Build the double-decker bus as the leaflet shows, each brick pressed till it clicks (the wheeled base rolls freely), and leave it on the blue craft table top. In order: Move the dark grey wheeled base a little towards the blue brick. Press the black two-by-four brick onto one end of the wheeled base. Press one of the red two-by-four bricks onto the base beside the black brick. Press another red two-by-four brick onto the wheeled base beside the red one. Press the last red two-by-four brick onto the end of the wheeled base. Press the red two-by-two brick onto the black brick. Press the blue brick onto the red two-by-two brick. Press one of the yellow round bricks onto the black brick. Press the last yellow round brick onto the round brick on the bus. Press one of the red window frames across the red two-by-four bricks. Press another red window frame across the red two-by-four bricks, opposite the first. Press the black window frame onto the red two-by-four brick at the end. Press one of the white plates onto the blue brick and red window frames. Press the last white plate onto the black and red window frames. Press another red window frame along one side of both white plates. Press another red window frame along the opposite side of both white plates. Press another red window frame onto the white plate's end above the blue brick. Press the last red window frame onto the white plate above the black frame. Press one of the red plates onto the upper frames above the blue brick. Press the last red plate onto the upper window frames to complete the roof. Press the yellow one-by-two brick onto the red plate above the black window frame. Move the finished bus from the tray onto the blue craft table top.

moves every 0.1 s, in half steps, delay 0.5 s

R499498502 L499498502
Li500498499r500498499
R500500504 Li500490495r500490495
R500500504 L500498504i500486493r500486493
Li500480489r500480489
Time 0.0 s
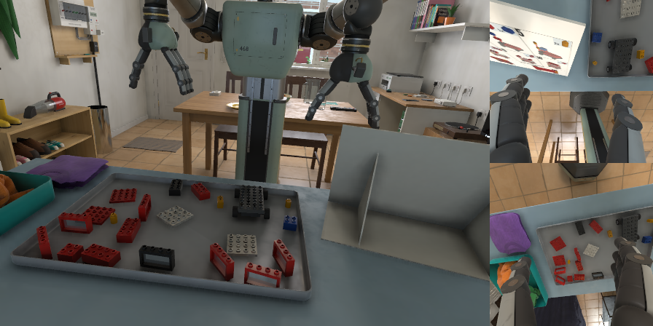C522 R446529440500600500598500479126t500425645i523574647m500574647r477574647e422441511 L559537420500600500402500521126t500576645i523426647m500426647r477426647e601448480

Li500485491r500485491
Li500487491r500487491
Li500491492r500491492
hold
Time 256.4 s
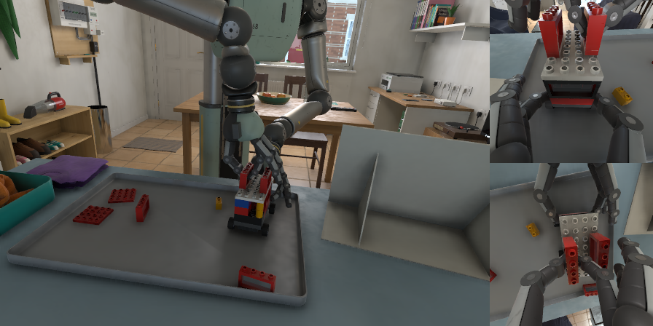C522 R505571404514599497596485475000t500491644i523578645m500504646r477578645e426473414 L514591416480543412404507526058t500540645i523423645m500464647r477422645e576550540

R506500501
R503500504
R500500504
R500504504
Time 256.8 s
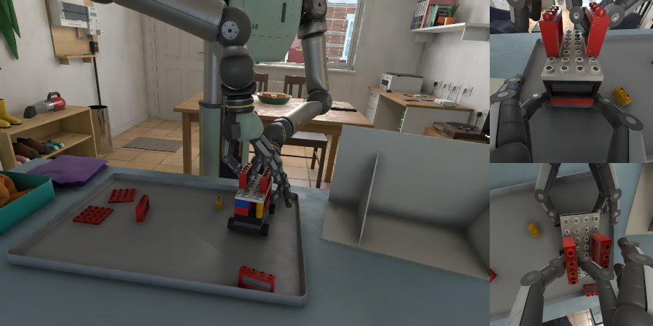C522 R504571404514599497596485475000t500491644i523578645m500504646r477578645e426473414 L514591416480543412404507526058t500540645i523423645m500464647r477422645e576550540

R501506503
R499510502
R499514502
R501516503
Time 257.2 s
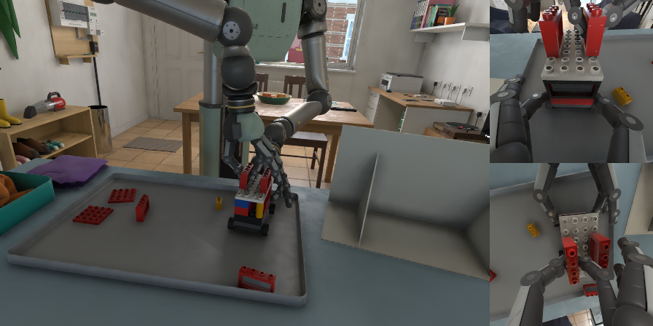C522 R505571404514599497596486475000t500491644i523578645m500504646r477578645e426473414 L514591416480543412404507526058t500540645i523423645m500464647r477422645e576550540

R501516503
R502518501
R502520501
hold
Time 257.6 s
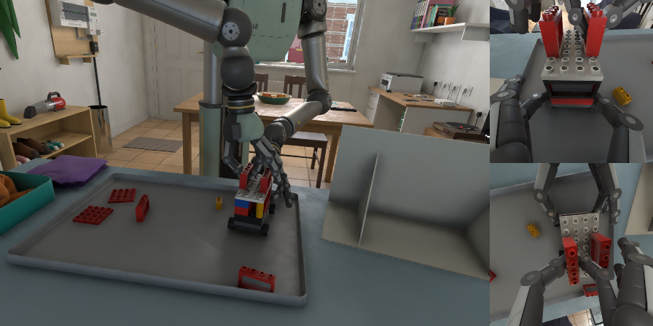C522 R504572404514599497596485475000t500491644i523578645m500505646r477578645e426474414 L514591416480543412404507526058t500540645i523423645m500464647r477422645e576550540

hold
R502512501
R502504501
R504502502
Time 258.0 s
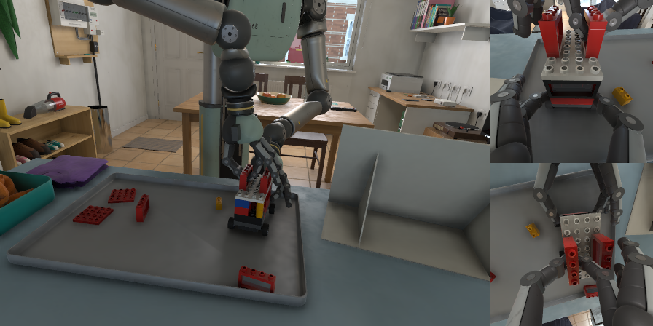C522 R504573404514599496596485475000t500492643i523578645m500505646r477578645e427474414 L514591416480543412404507526058t500540645i523423645m500464647r477422645e576550540

R504500502
hold
R501500503
hold
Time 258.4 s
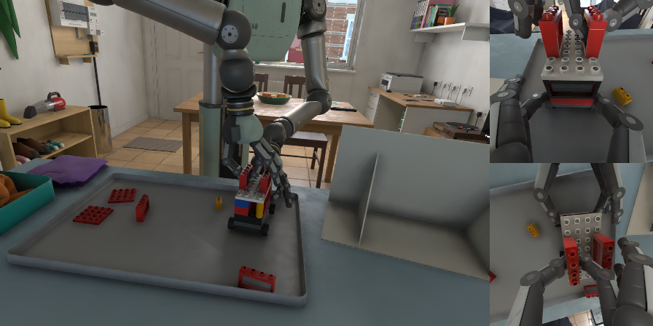C522 R504573404514599497596486475000t500492643i523578645m500505646r477578645e426474414 L514591416480543412404507526058t500540645i523423645m500464647r477422645e576550540

hold
R502496501t500506498m500490496
R502492501t500500499m500499500
R504488502t500499500m500501500
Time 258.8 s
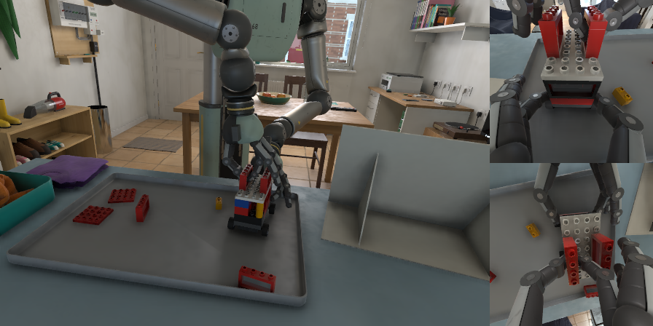C522 R504573404514599497596486475000t500491643i523578645m500505646r477578645e426474414 L514591416480543412404507526058t500540645i523423645m500464647r477422645e576550540

R503484504t500501499m500499499
Rt500501499m500499499
Rm500499499
Rt500498499m500503499
Rt500493500i500509495m500510499r500509495
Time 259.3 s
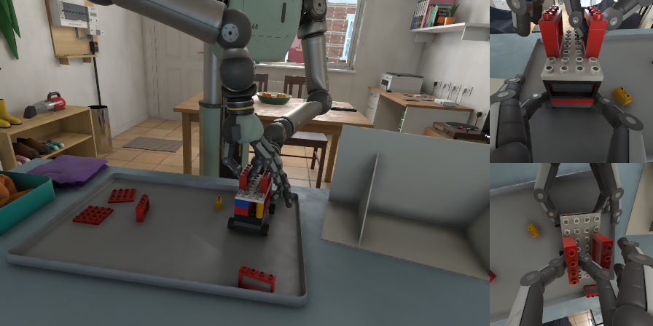C522 R504572404514599497596486475000t500490644i523578645m500506647r477578645e426474414 L514591416480543412404507526058t500540645i523423645m500464647r477422645e576550540

Rt500488500i500516491m500514499r500517491
Rt500487500i500517490m500513499r500517491
Rt500493500i500515490m500506500r500513492
R499496502t500499501i500510492m500501501r500509493
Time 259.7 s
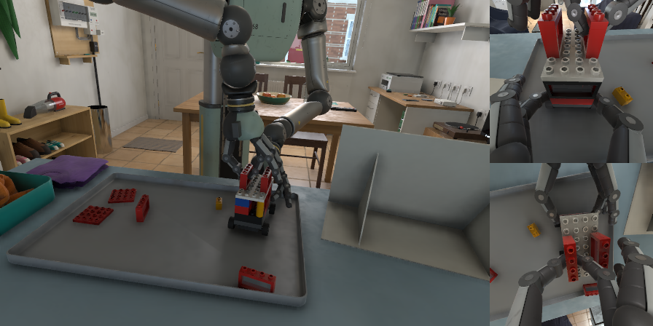C522 R505571404514599497596485475002t500488644i523578645m500507647r477578645e426473414 L514591416480543412404507526058t500540645i523423645m500464647r477422645e576550540

R500486500t500503501i500507494m500499501r500505496e505490498
R501474498499498502500r500504496e504484497
R502466496499492502500i500503498r500503497e501482498
R500464496500486500500t500498500m500502500r500503497
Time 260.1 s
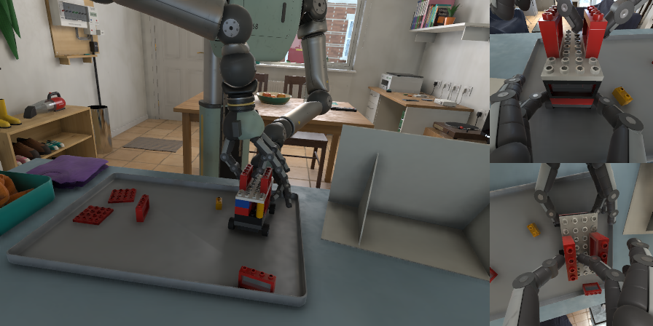C522 R505570404514599497596485475027t500476644i523595635m500520646r477596635e426473414 L514591416480543412404507526058t500540645i523423645m500464647r477422645e576550540

R502464492500478500500t500494500m500506500
R502468492501468503500t500491500m500509500
R503470490501464503500t500489500m500511500
R502474488499464502500t500488500m500512500r500504496
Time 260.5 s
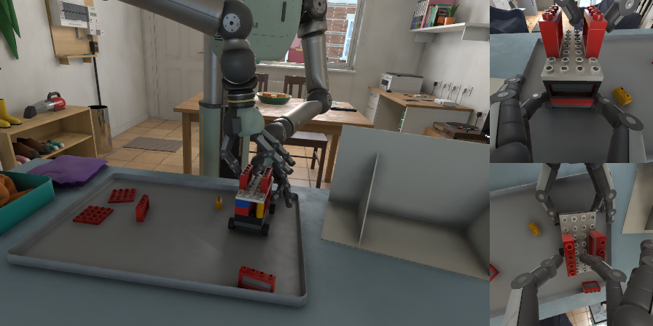C522 R505567403514599497596486476024t500478645i523601630m500520647r477600632e426471414 L514591416480543412404507526058t500540645i523423645m500464647r477422645e576550540

R502476483499464502500t500487500m500512500
R503478481501464503500t500487500m500512500
R505482478499462502500t500489500m500511500e522476493
R506486476499462502500m500507500e524468492
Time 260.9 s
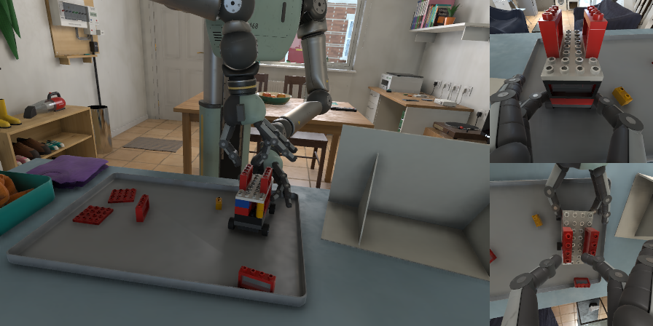C522 R505560401513599500599487495035t500473645i523603629m500526647r477600632e426468414 L514591416480543412404507526058t500540645i523423645m500464647r477422645e576550540

R504488475499464502500e522478493
R504492475499464502500e524490492
R502496474499464502500e529492493
R503500472499464502500
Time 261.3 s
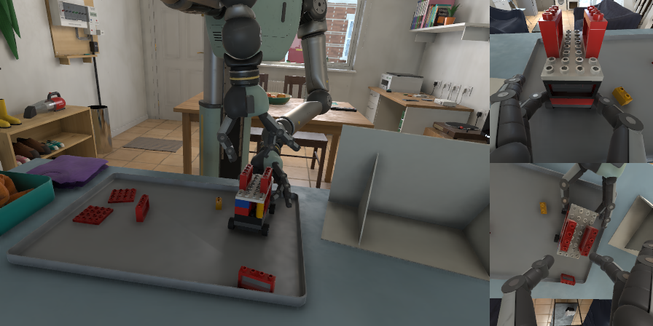C522 R505555397512599503597488522063t500459645i523603629m500540647r477600632e429464413 L514591416480543412404507526058t500540645i523423645m500464647r477422645e576550540

R505502473499464502500
R505504473499464502500
R504504475497464501500
R504504475497464501500
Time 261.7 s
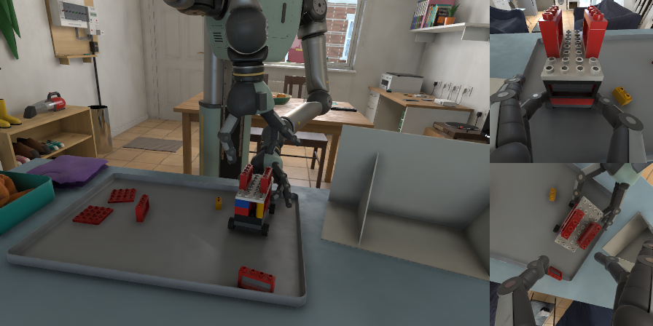C522 R506553391510599506587489548072t500454645i523603629m500544647r477600632e434460412 L514591416480543412404507526058t500540645i523423645m500464647r477422645e576550540

R504506475497462501500
R504508475497464501500
R504510475499464502500
R503510477499464502500
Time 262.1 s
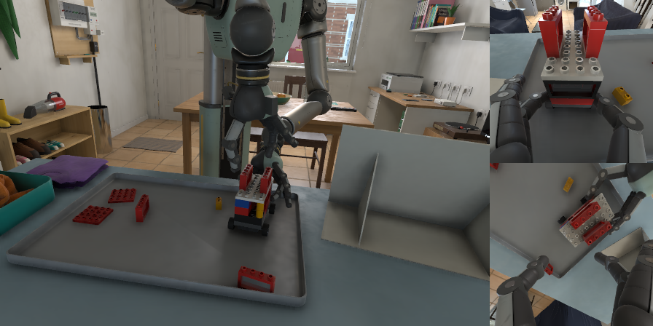C522 R507554385507599508571490569073t500454645i523603629m500545647r477600632e439460410 L514591416480543412404507526058t500540645i523423645m500464647r477422645e576550540

R503510477497464501500
R505512478498464499500e533494497
R505514478498462499500
R505512478497464501500
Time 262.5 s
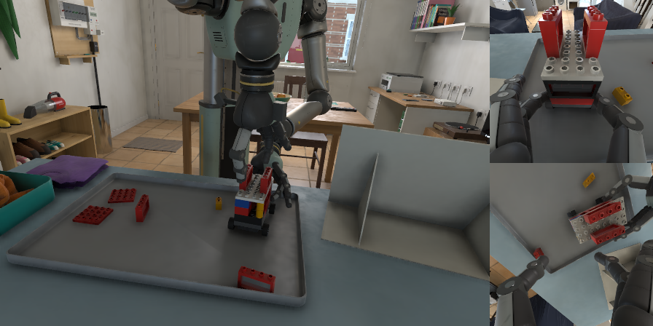C522 R508556379504600508549491587073t500454645i523603629m500545647r477600632e446459409 L514591416480543412404507526058t500540645i523423645m500464647r477422645e576550540

R502514479497464501500
R502514479497464501500
R504516480498464499500
R504516480498464499500
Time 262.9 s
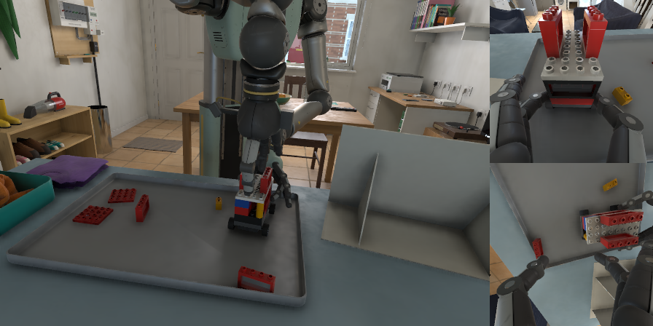C522 R508559373502600508524492597073t500454645i523603629m500545647r477600632e453459408 L514591416480543412404507526058t500540645i523423645m500464647r477422645e576550540

R503516481497462501500
R503518481497462501500
R503518481498464499500
R503516481496464498500e521522500
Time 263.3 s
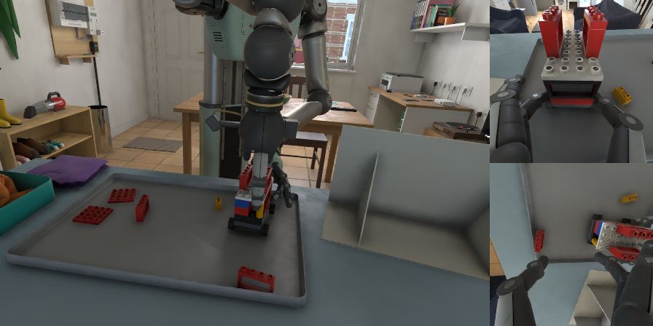C522 R509563368499600507497493600073t500454645i523603629m500545647r477600632e459460408 L514591416480543412404507526058t500540645i523423645m500464647r477422645e576550540

R502516483496464498500e518530500
R502520483498464499500e526530502 Le499502497
R502520483498464499500e530522502
R503518481498464499500e529526504 Le502508496
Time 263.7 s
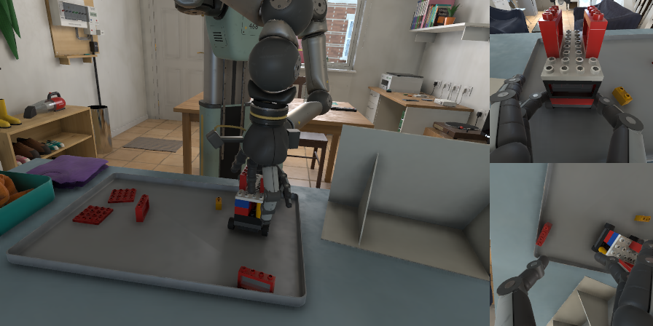C522 R509567363498600506469494595073t500454645i523603629m500545647r477600632e465462408 L514591416480543412404507526058t500540645i523423645m500464647r477422645e576550540

R503516481498464499500e531524505
R501522485498464499500e526534507
R504518484498464499500e529532509
R501520485498464499500e531530510
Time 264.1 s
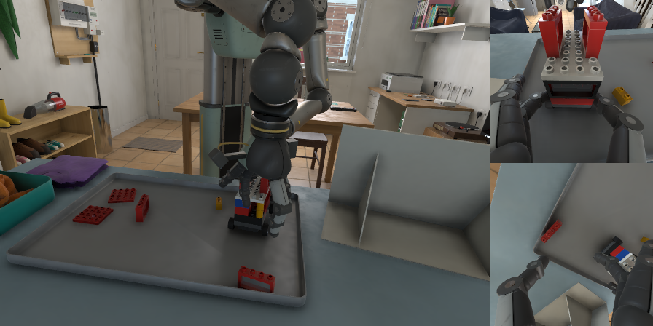C522 R510572358498600504444495583073t500454645i523603629m500545647r477600632e469467408 L514591416480543412404507526058t500539645i523423645m500464647r477422645e576550540

R501520485498464499500e535530511
R501520485498464499500e536530512
R503522490498468499500e534534513
R503518490498474499500
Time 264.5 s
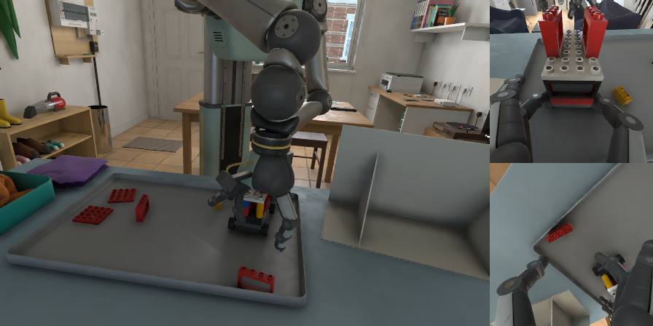C522 R511576354498600502424497565073t500454645i523603629m500545647r477600632e475473409 L514591416480543412404507526058t500540645i523423645m500464647r477422645e576551540

R500510496498484499500
R499502502
R496498503
hold
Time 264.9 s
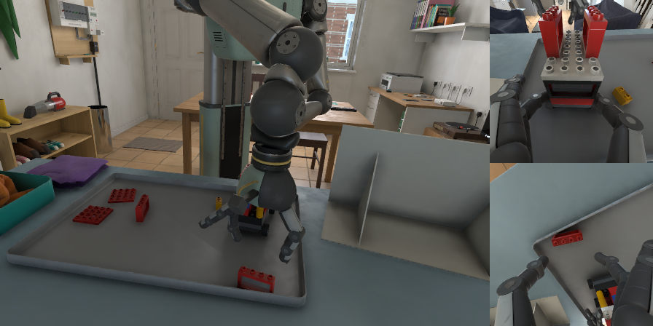C522 R511581350498600501409497542073t500454645i523603629m500545647r477600632e481478411 L514591416480543412404507526058t500540645i523423645m500464647r477422645e576550540

R500498504
hold
hold
hold
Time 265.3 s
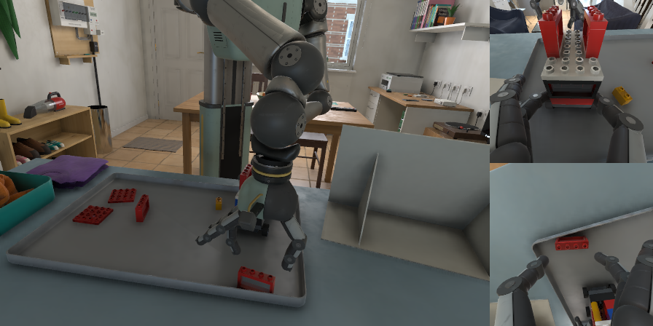C522 R511583348498600500406498533073t500454645i523603629m500545647r477600632e483480412 L514591416480543412404507526058t500540645i523423645m500464647r477422645e576550540

hold
hold
R499496506
hold
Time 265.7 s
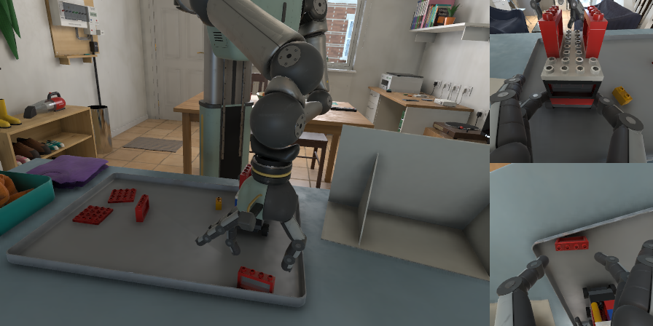C522 R511584348498600500406498533073t500454645i523603629m500545647r477600632e483481412 L514591416480543412404507526058t500540645i523423645m500464647r477422645e576550540

hold
R499498506
hold
R498498504
R496508500500502500500
R492518498500504500500
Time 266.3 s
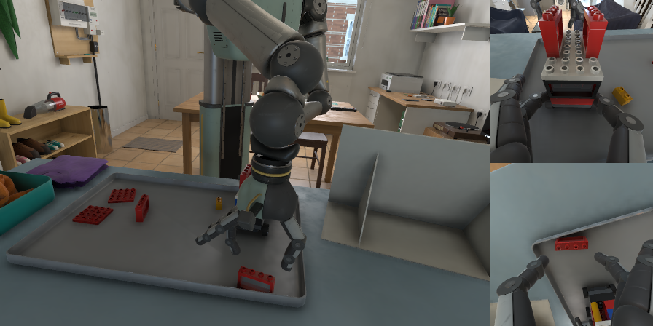C522 R511583348498600500406498533073t500454645i523603629m500545647r477600632e482480412 L514591416480543412404507526058t500540645i523423645m500464647r477422645e576550540

R492526498500504500500
R494528499
R495524502
R498518504
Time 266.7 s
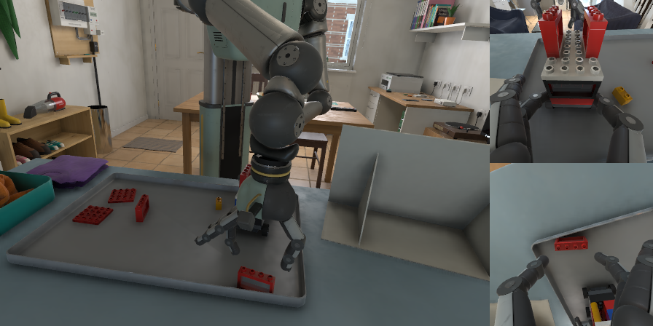C522 R510584348498600500406498533073t500454645i523603629m500545647r477600632e483481412 L514591416480543412404507526058t500540645i523423645m500464647r477422645e576550540

R499512506
R500504504
hold
R499498506
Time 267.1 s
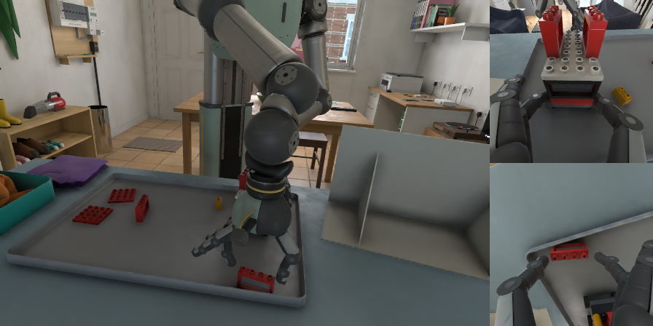C522 R509590347498600501406498535073t500454645i523603629m500545647r477600632e487489415 L514591416480543412404507526058t500540645i523423645m500464647r477422645e576550540

hold
Rt500503500m500497500r500503497
Rt500504500m500495500
hold
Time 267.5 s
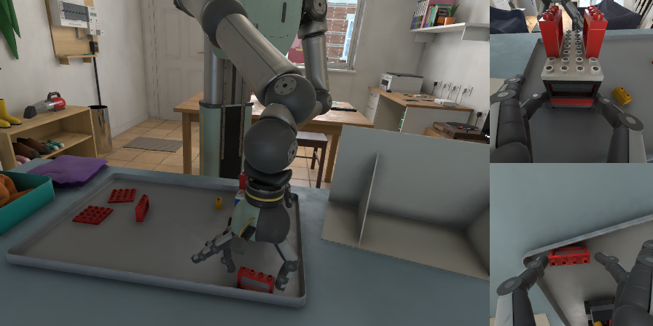C522 R509592347498600501406498535073t500454645i523603629m500545647r477600632e488491416 L514591416480543412404507526058t500540645i523423645m500464647r477422645e576550540

Rt500504500m500495500r500503497
Rt500504500m500495500
Rt500504500m500495500
Rt500504500m500495500
Rt500511498i500498501m500483497r500502498
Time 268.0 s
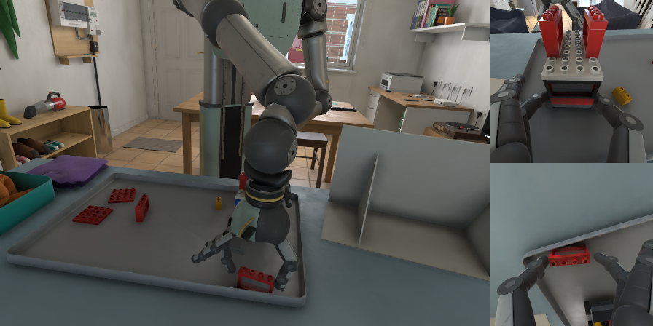C522 R509593347498600501406498535068t500456645i523603629m500542647r477600632e488491416 L514591416480543412404507526058t500540645i523423645m500464647r477422645e576550540

Rt500523494i500496504m500465489r500499500
Rt500533490i500494505m500452480r500496503
R498492508i500494505m500453480r500495504
R498484512t500534490i500494505m500451479r500496503
R495472522i500494505r500498502
R497456537t500533490i500493505r500498501
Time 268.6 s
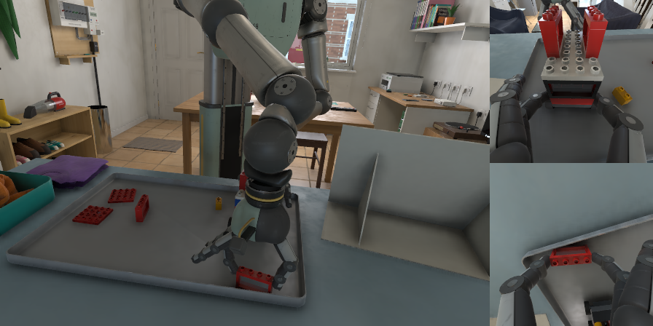C522 R509593347498600501406498535058t500461645i523601631m500536647r477597634e488491416 L514591416480543412404507526058t500540645i523423645m500464647r477422645e576550540

R496442550500496500500e406442468
R496432563500494500500
R497430575500494500500i500497502r500502499
R495430586502494501500
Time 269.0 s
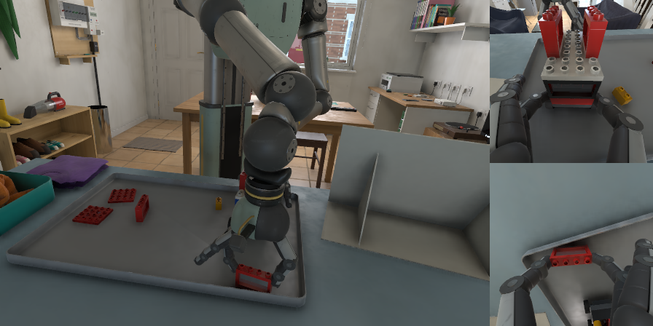C522 R509591348498600501406498535057t500462645i523595636m500536646r477591638e483486413 L514591416480543412404507526058t500540645i523423645m500464647r477422645e576550540

R495434590503494499500
R495438590503494499500e441460505
R495452588502494501500e459460505
R495468579502494501500e472464506
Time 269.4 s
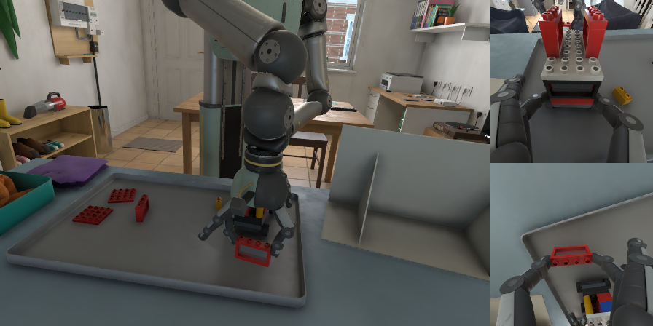C522 R508579358498600499406499533057t500462645i523589640m500536646r477586642e461473408 L514591416480543412404507526058t500540645i523423645m500464647r477422645e576550540

R496488563502494501500e482478504
R499502545
R498510526502498501500
R500508513
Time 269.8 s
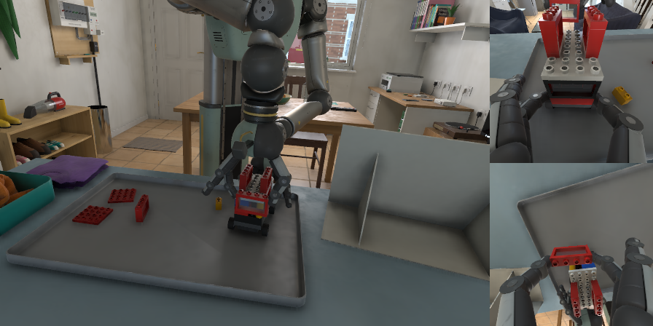C522 R507565377499600499404499529057t500462645i523587641m500536646r477588640e446464409 L514591416480543412404507526058t500540645i523423645m500464647r477422645e576550540

R501502507
hold
hold
hold
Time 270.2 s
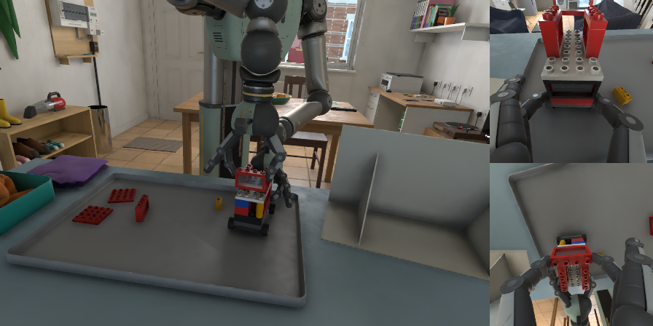C522 R506563388499600500403499526057t500462645i523587641m500536646r477589640e443461409 L514591416480543412404507526058t500540645i523423645m500464647r477422645e576551540

hold
hold
R502500501
hold
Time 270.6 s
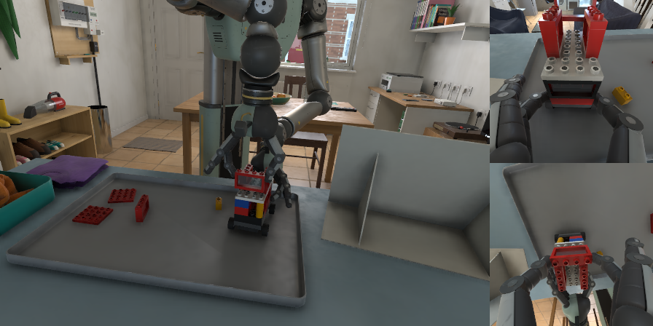C522 R506564389499600500403499526057t500462645i523587641m500536646r477589640e443461409 L514591416480543412404507526058t500540645i523423645m500464647r477422645e576551540

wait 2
R504508502
R506516501502498501500
R504516500
R502510501
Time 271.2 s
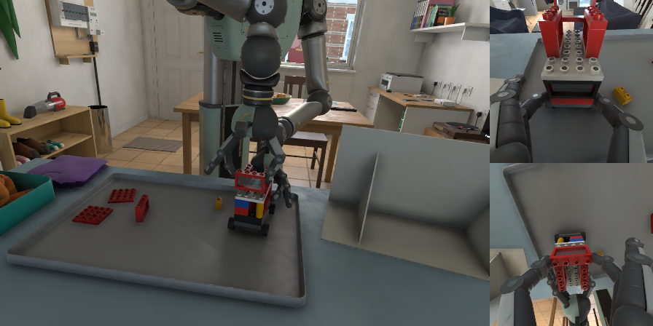C522 R506564389499600500403499526057t500462645i523587641m500536646r477589640e443462409 L514591416480543412404507526058t500540645i523423645m500464647r477422645e576551540

R500506504
R500502504
R500500500
hold
R502502501
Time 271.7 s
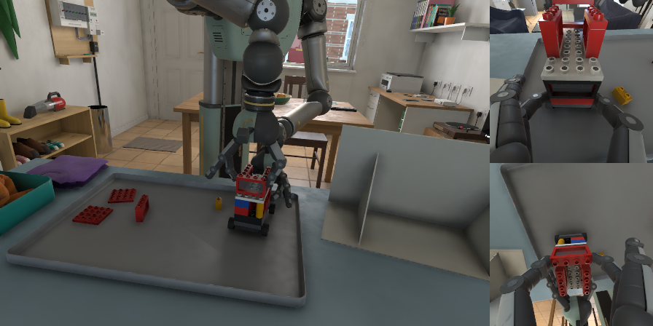C522 R507567389498600501403498525057t500462645i523587641m500536646r477589640e445463409 L514591416480543412404507526058t500540645i523423645m500464647r477422645e576551540

R504502505
R503500506
R501502507
R498502504
